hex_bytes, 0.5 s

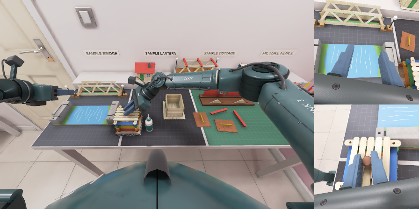R -140 398 341, -74 64 -19, -26 -1 97, 16. L -370 293 355, 14 63 76, 98 0 -19, 44. Base. Head 0 46. Camera 513, 0 72 69, 100 0 0

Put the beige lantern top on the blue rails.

7AC7FC847800800800EB480080080080080080099D800800800800800
